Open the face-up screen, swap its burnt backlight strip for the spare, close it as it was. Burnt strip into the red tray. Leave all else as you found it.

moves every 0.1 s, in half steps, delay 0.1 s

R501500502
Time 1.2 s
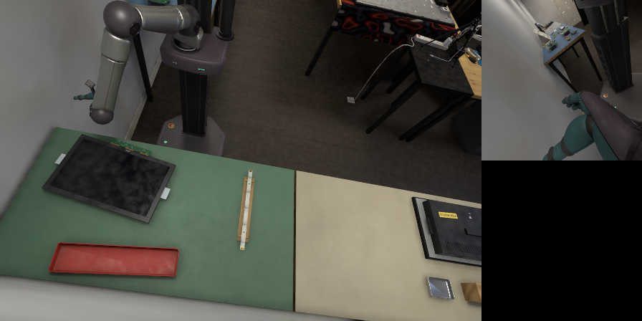C561 R372725435414537536548530583096t515488623i521606624m504606625r487607622l472604602e433624424

hold
Ri501500500r500489501l500498501
Ri502500500m501500500r500458494l502476507
Rm502500500r502436467l506446496
Rm502500500r503447447l507438468
Ri501500500r502475452l504461454
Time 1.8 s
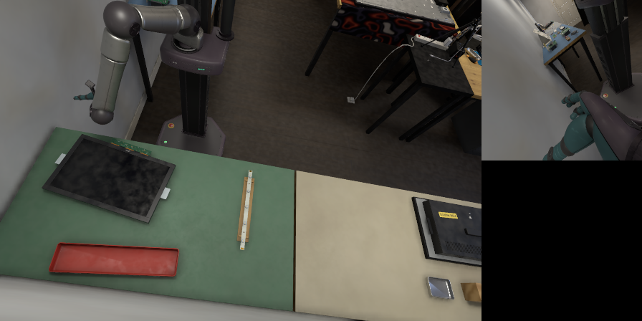C561 R372725435414537536548530583096t515488623i523605624m505606625r488565615l474579609e433624424

Rl501487464
Rl501500483
R501498502t500501500i500499500m500499500r500500498l501500495
R501494502t500512501i500485501m500488500l501500496
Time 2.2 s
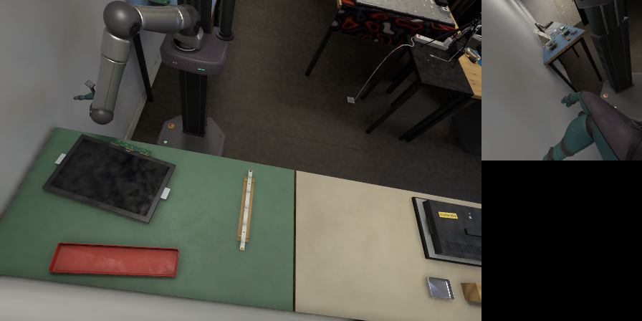C561 R372725435414537536548530583096t515488623i524605624m506606625r490540567l478539563e433624424

R501488502
R501488502t500514501i500487500m500488500
R501490502t500512500i500489500m500488500
Rt500513500i500488500m500488500
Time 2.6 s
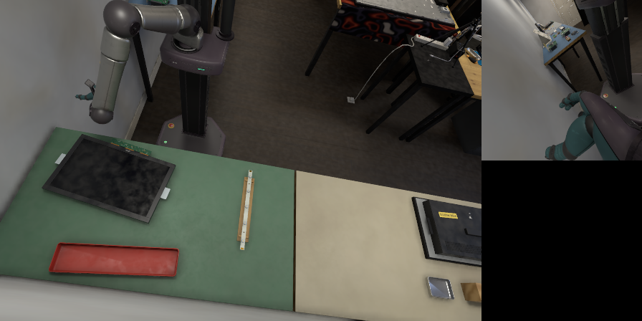C561 R372724435414537536548530583077t515500624i524590625m506595625r490540567l479539560e433624424

Rt500513500i500488500m500488500
Rt500512500i500490500m500488500
Rt500509500i500495500m500490500
Rt500502500i500496500m500495500
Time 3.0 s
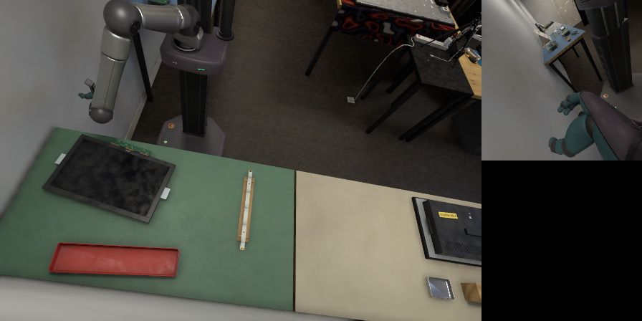C561 R372723435414537536548530583048t515515624i524577625m506580625r490540567l479539560e433623424

Rt500502500m500497500
R501498504t500503499i500497499m500497499r500501499
Rt501514497i499492499m500492498r500500497l500501498
Rt500505499i500497499m500497499r500500499l501500500
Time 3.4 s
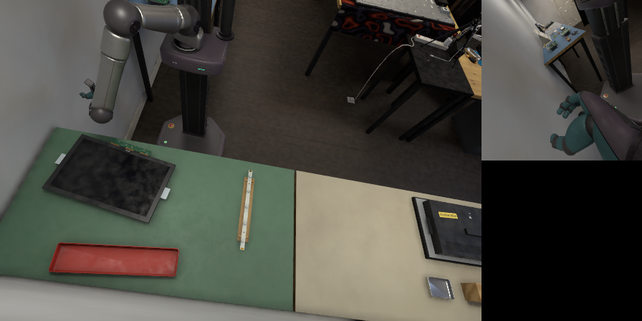C561 R372723435414537536548530583037t515521624i523572625m506573625r490540566l479539559e433623424

R501498504t500498501i500502501m500502501r500500501l500500501
hold
hold
hold
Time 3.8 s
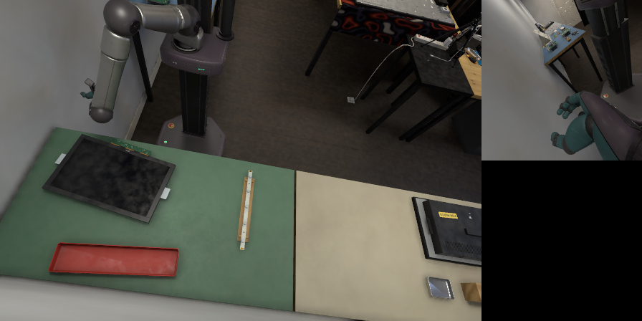C561 R372723436414537536548530583036t515522624i523572626m506573625r490540566l478539560e433623425

R500500500496500501500
R497502499491500505500
R494504494484500510500
R490506489475500513500e496484512
R488508483463500517500e494476519
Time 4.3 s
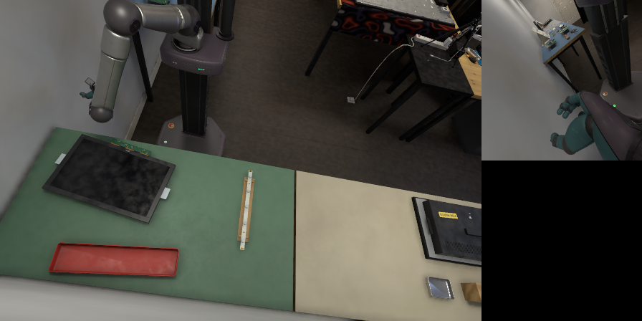C561 R371723435414537535547534581037t515521624i523572626m506573625r490540566l478539560e434622425

R488510477452500521500e492468526
R487512468441502524500e495462529
R490512459429504526500e496456533
R495512449419508523500e496452539
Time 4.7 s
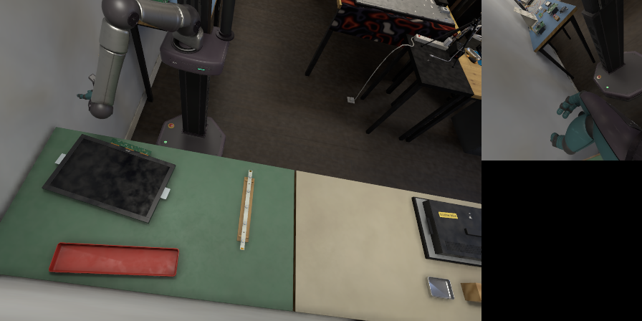C561 R369725431410534526542559569037t515521624i523572626m506573625r490540566l478539560e433617429

R502512438409512518500e498446545
R513508428401516513500e500444551
R527502419394520505500e502440554
R544496411391522495500e504440560
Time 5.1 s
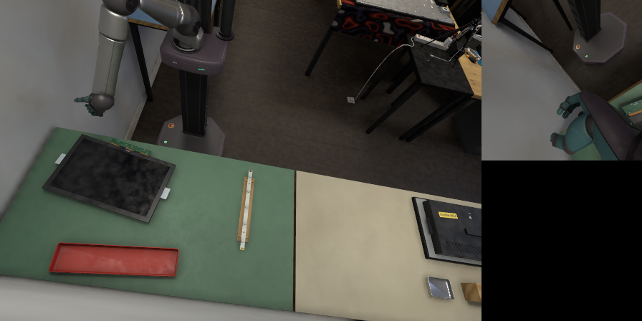C561 R369727422407534517538585538037t515521625i523572626m506573625r490540566l478539560e433611434

R561488405389524483500e507438563
R581480403390526470500e510440566
R602468402393528458500e514440567
R622458406398528444500e517442568
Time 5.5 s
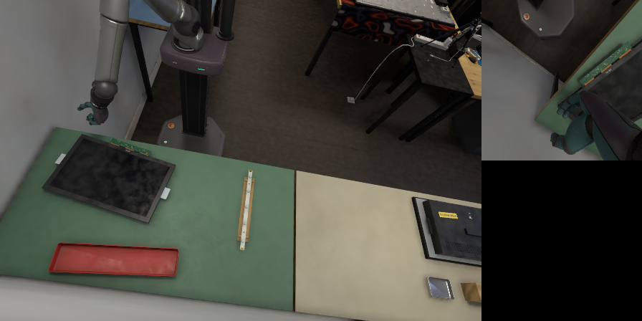C561 R376726408411545506543588481037t515521625i523572626m506573625r490540566l478539560e434602443

R640446416407526432500e521446569
R657436427417522423500e523448568
R669426444429516414500e525452568
R677422463440512411500e526456565
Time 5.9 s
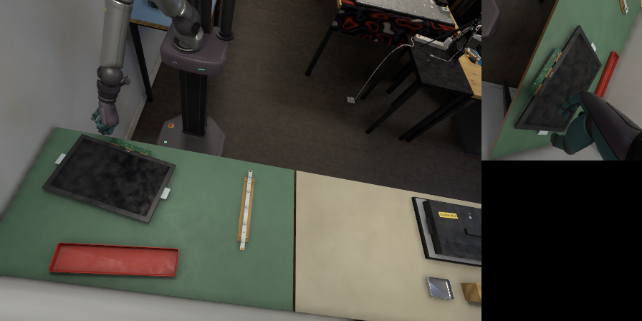C561 R396720393428569488559551437037t515521625i523573626m506573625r490540566l478539560e437593453

R679416481454508408500e527462561
R677414499465504409500e530466557
R670414514476498411500
R658418529486494416500
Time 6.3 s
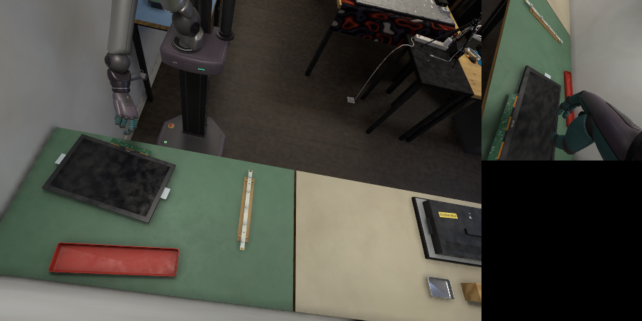C561 R424709387464588469567501426037t515521625i523573626m506573625r490540566l478539560e441586463

R642424538493492424500
R622432543500492432500
R603440543503492442500
R583450539505492452500
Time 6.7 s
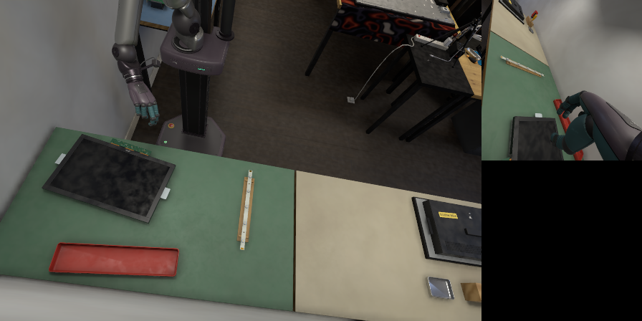C561 R449697391503593463563469429037t515521625i523573626m506573625r490540566l478539560e446583470

R562462534504492463500
R542474524504494475500
R524484515
hold
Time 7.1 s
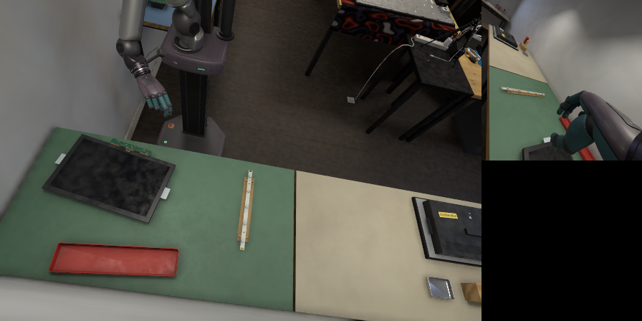C561 R461691397525590465557457430037t515521625i523573626m506573625r490540566l478539560e449581473

hold
hold
R499500503
hold
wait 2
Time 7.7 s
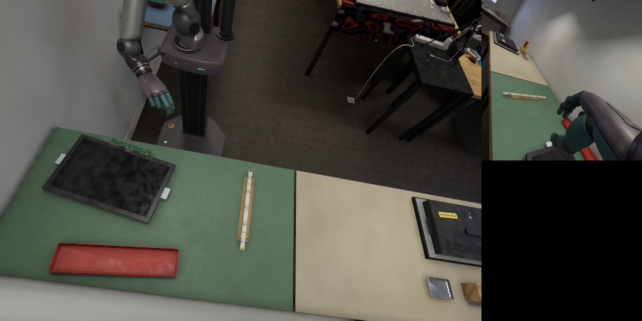C561 R462690398528590466557457430037t515521625i523573626m506573625r490540566l478539560e449581473

hold
R499500503
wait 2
B500502500
B500509500
B501521499
B502535499
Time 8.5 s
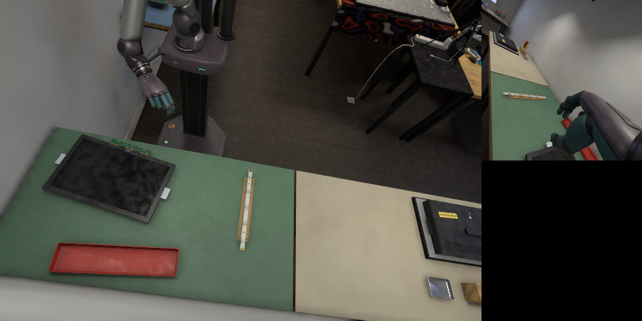C561 R463690397528590466557456430037t515521625i523573626m506573625r490540566l478539560e450581473

B502547499
B502557499
B502563499
B503566499
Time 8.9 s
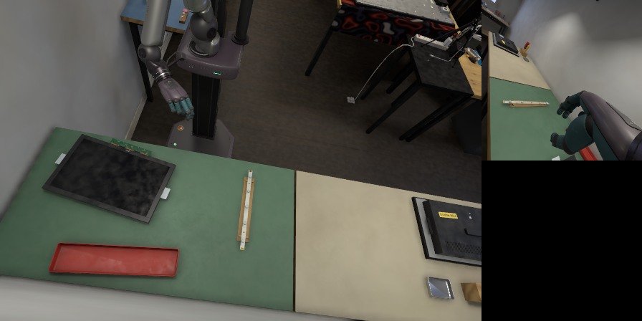C561 R483690394527590466557456430037t515521625i523573626m506573625r490540566l478539560e467581470

B503567499
B503565498
B503561498
B502554499
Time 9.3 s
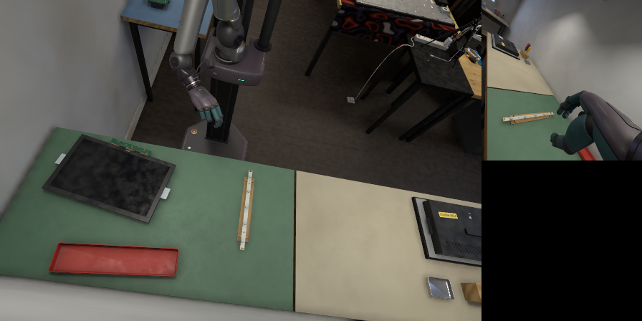C561 R510690388527590466556457430037t515521625i523573626m506573625r490540566l478539560e494581465

B502545499
B501534499
B501521499
hold
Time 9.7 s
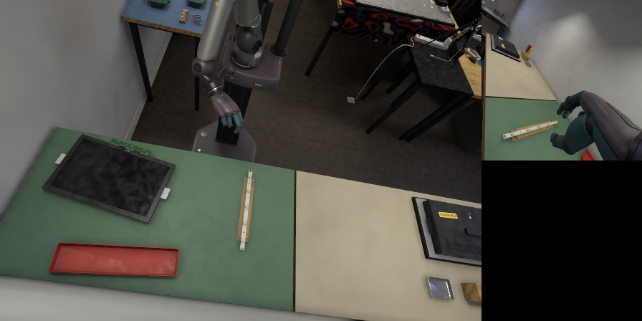C561 R527690385527590466556457429037t515521625i523573626m506573625r490540566l478539560e513581461

hold
hold
hold
hold
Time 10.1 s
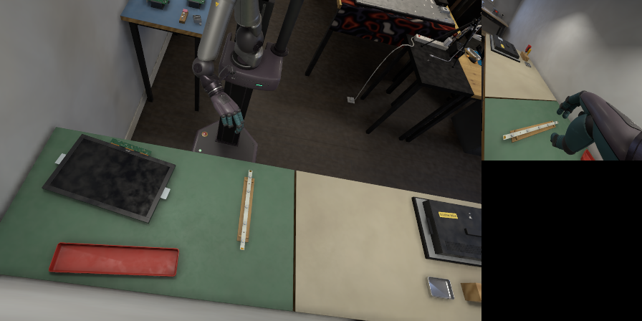C561 R526690385527590466556456429037t515521625i523573626m506573625r490540566l478539560e515581460

hold
hold
hold
hold
R501504502
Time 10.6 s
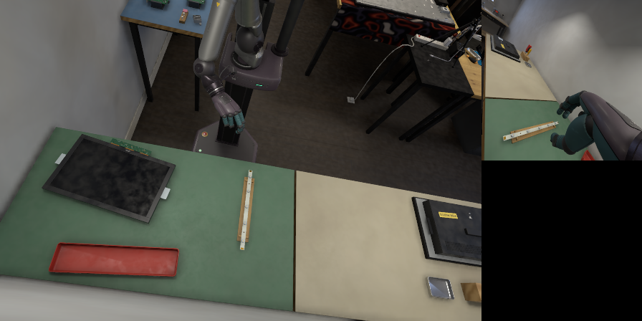C561 R527690385527590466556457429037t515521625i523573626m506573625r490540566l478539560e515581460

R501518502e497518499
R501538502e497536497
R499556503e494554496
R499562503e496560495
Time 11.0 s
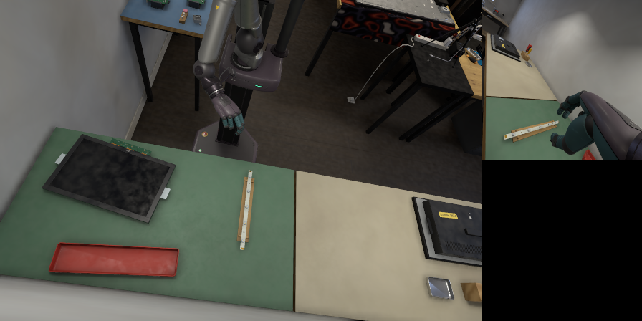C561 R527693385527590466556457429037t515521625i523573626m506573625r490540566l478539560e514583460

R499558503e500558500
R501542502e509548508
hold
R501508502
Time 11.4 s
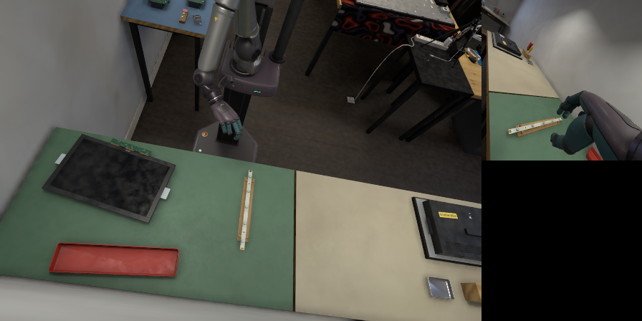C561 R527702385527590466556457429037t515521625i523573626m506573625r490540566l478539560e514591460

hold
hold
hold
R480508505498506501500
R458518508496514499500
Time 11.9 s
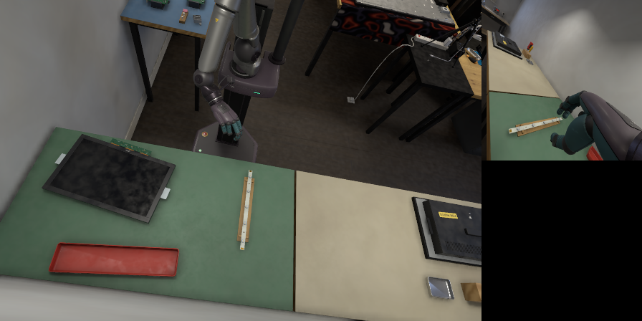C561 R527702385527590466556457429037t515521625i523573626m506573625r490540566l478539560e515593461

R426532513493526498500
R402544516493534498500
R382552519491542499500
R372556520491546499500
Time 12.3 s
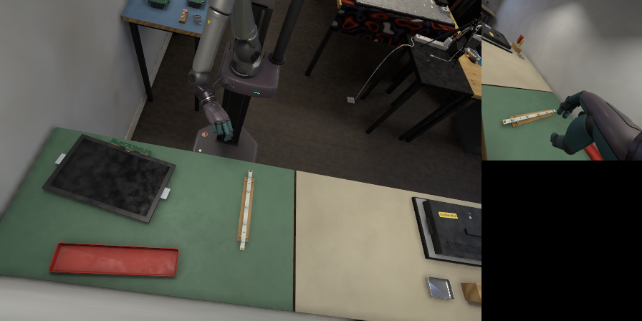C561 R516707386523589460546454424037t515521625i523573626m506573625r490540566l478539560e510595459

R367560520489548499500
R365560521489548499500
R365562521489548498500
R364562521489548498500
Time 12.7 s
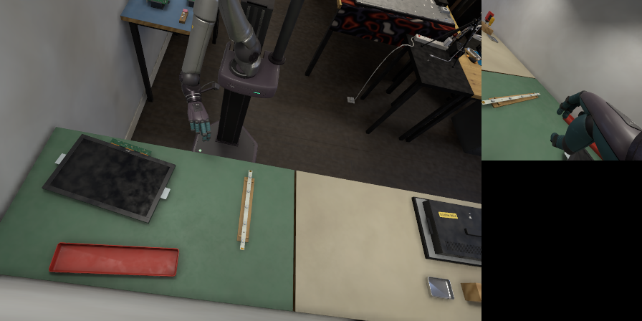C561 R496716388513586451526449418037t515521625i523573626m506573625r490540566l478539560e498601456

R365562521489548499500e407566500
R365560521489548499500
R367560520489548499500
R369560519489548499500
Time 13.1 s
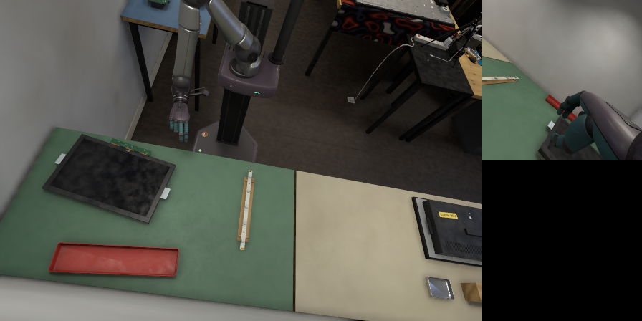C561 R475725390501583444505444417037t515521625i523573626m506573625r490540566l478539560e484611456

R377556519491546499500
R389550517491542499500
R413540513494534500500
R436530509494524500500
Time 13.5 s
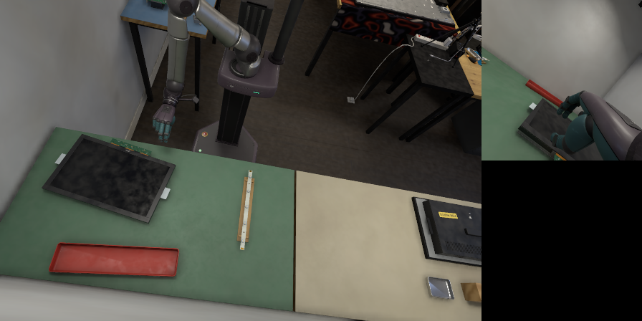C561 R456733393489580441485440421037t515521625i523573626m506573625r490540566l478539560e473621456

R462518507
R480508505498508501500
hold
hold
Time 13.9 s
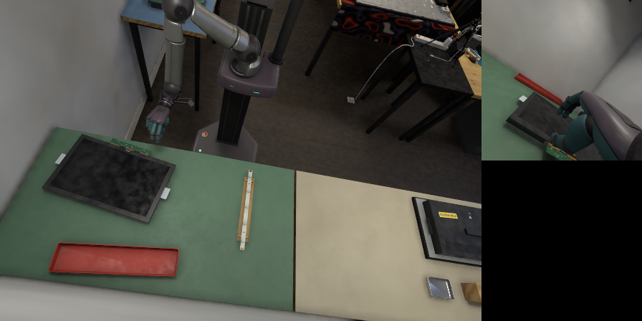C561 R449736393484579441479439424037t515521625i523573626m506573625r490540566l478539560e469626456

hold
hold
hold
R503498501
R504498501
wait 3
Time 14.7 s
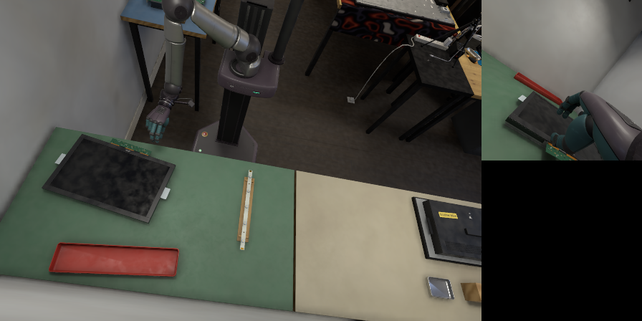C561 R449736393483579441478439424037t515521625i523573626m506573625r490540566l478539560e469626456

R503498501
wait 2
R504514482506500498500
R505532458511500496500
R506556426520500495500
R508574406525500494500
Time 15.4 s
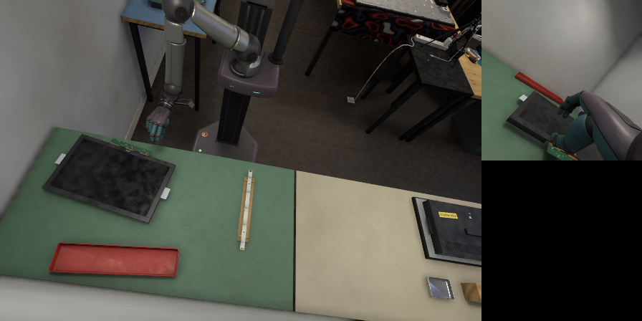C561 R449738391484580443478440423037t515521625i523573626m506573625r490540566l478539560e469627455

R508588411523500494500
R507594428520500495500
R503586453
R501570472
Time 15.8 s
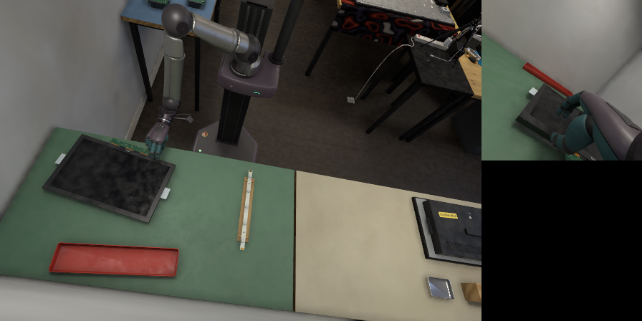C561 R450751378487587452476451416037t515521625i523573626m506573625r490540566l478539560e469634444

R500544487502500499500
R501522496
hold
Rt500506500i500494500m500495500
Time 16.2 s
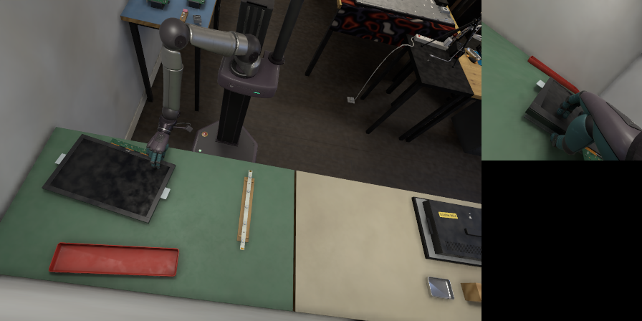C561 R450760375487588455476453415037t515521625i523573626m506573625r490540566l478539560e468641439

R503502501
Rt500502500
Rt500505499i500497499m500498499
Rt501516496i499492497m500493497r500500498l501500498
Rt502527492i499486496m500488496r500500497l501500497
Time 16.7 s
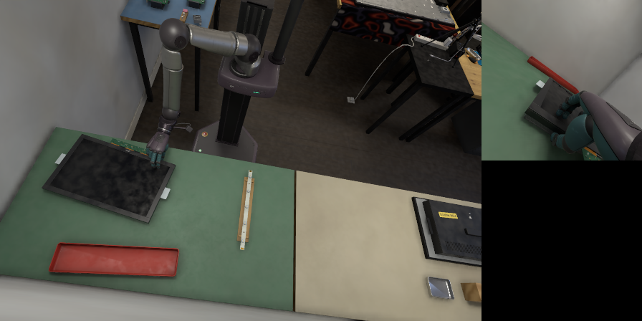C561 R450759375487588454476452415034t515522625i524570626m506572626r490540566l478539560e468642439

Rt504538485i498480494m500482493
Rt504539482i498479493m499483493r500500497l501500497
Rt504531487i498484495m499489496r500500497
Rt500493502i500503501m500508505r500500502l500500502
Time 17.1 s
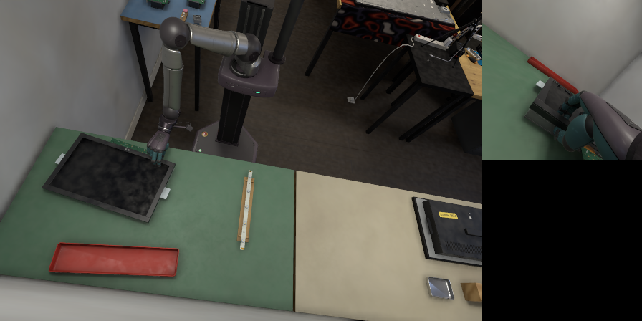C561 R450759376487588454476452415013t515534622i524564624m506559621r490540563l479539556e468641440

Rt500491503i500504502m501510506r500500502l500500502
Rt500491503i500505502m501511507
Rt499494502m501509505r500500502l500500502
Ri500500499
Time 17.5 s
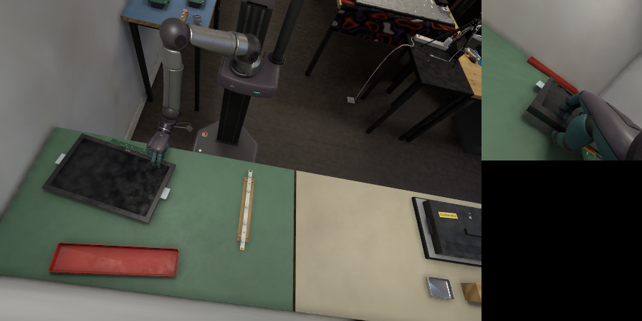C561 R450759375487588454476452415028t515524625i523568626m506567625r490540564l479539558e468641439

Ri500499499
Rt500501499
Rt500503499m500500501
Rm500499500
Rt500504499
R500500500500500500500m500498500
Rt500504499m500497500
Rt500504499m500496500
Rm500496499
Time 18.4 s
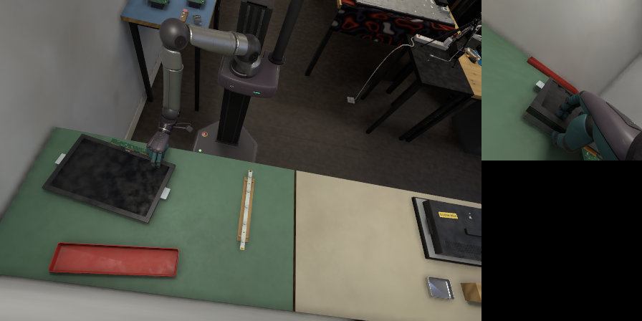C561 R450759375487588454476452416029t515525625i523567625m507570626r490540566l479539560e468642439

R501498502500500500500t500505499m500495499
hold
Rt500506498m499495498
Rm499495498
Rt500506499m499495498
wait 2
Rt500506499
hold
Rt500499500i500506500m501505500
Rt500498500m501506500
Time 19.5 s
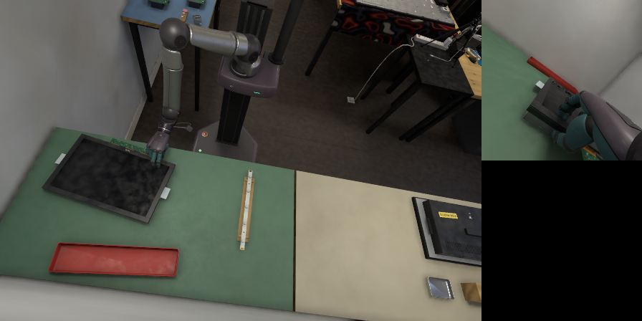C561 R450759375487588454476452416025t515526624i523567625m506566625r490540566l479539560e468641440

Rt500497500m501507500
Rt500497499m500504500
Rt500497499
Rt500498500
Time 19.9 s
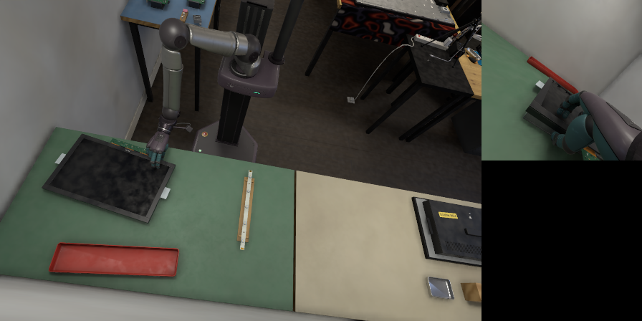C561 R450759375487588454476452416035t515523624i523573625m507573625r490540566l479539560e468642440

R503500503t500498500
R504504505502500499500
R505496509
R505476513
